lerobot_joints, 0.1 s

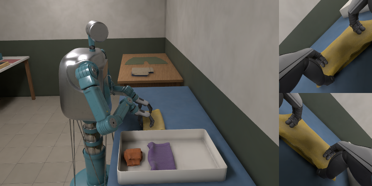R joints 27 28 -69 118 -12 -84 73, 392 -81 22, 13 0 -99, 99 -1 13, 44, tips 15 17 124, 21 76 126, 4 76 126. L joints 10 22 -49 119 -17 -77 54, 394 97 21, 13 0 -99, -99 1 -13, 44, tips 15 -18 125, 21 -76 125, 4 -76 126. Torso joints 344. Base. Camera 325 -1420 791, 2 93 -37, 100 -2 -2
{"right_j1.pos": 27.1, "right_j2.pos": 27.9, "right_j3.pos": -68.8, "right_j4.pos": 117.6, "right_j5.pos": -12.3, "right_j6.pos": -84.2, "right_j7.pos": 72.8, "right_grip.pos": 46, "right_thumb_x.pos": 15.2, "right_thumb_y.pos": 17.3, "right_thumb_z.pos": 124.3, "right_index_x.pos": 21.2, "right_index_y.pos": 76.2, "right_index_z.pos": 125.6, "right_middle_x.pos": 4.0, "right_middle_y.pos": 76.4, "right_middle_z.pos": 125.6, "left_j1.pos": 10.4, "left_j2.pos": 22.1, "left_j3.pos": -48.6, "left_j4.pos": 118.7, "left_j5.pos": -16.8, "left_j6.pos": -77.0, "left_j7.pos": 53.5, "left_grip.pos": 45, "left_thumb_x.pos": 15.4, "left_thumb_y.pos": -17.5, "left_thumb_z.pos": 124.5, "left_index_x.pos": 21.0, "left_index_y.pos": -76.3, "left_index_z.pos": 125.1, "left_middle_x.pos": 3.7, "left_middle_y.pos": -75.8, "left_middle_z.pos": 125.7, "t1.pos": 344.4, "forward.pos": 0.0, "left.pos": 0.0, "turn_left.pos": 0.0}

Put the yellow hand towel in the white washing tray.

{"right_j1.pos": 26.8, "right_j2.pos": 27.8, "right_j3.pos": -68.8, "right_j4.pos": 116.4, "right_j5.pos": -12.5, "right_j6.pos": -83.1, "right_j7.pos": 73.1, "right_grip.pos": 46, "right_thumb_x.pos": 15.2, "right_thumb_y.pos": 16.6, "right_thumb_z.pos": 124.1, "right_index_x.pos": 20.9, "right_index_y.pos": 76.6, "right_index_z.pos": 125.5, "right_middle_x.pos": 4.0, "right_middle_y.pos": 76.4, "right_middle_z.pos": 125.5, "left_j1.pos": 10.2, "left_j2.pos": 22.0, "left_j3.pos": -48.7, "left_j4.pos": 117.9, "left_j5.pos": -17.1, "left_j6.pos": -76.1, "left_j7.pos": 53.9, "left_grip.pos": 45, "left_thumb_x.pos": 15.2, "left_thumb_y.pos": -17.2, "left_thumb_z.pos": 124.5, "left_index_x.pos": 20.9, "left_index_y.pos": -76.4, "left_index_z.pos": 125.1, "left_middle_x.pos": 3.7, "left_middle_y.pos": -76.0, "left_middle_z.pos": 125.7, "t1.pos": 344.3, "forward.pos": -0.1, "left.pos": 0.0, "turn_left.pos": 0.0}
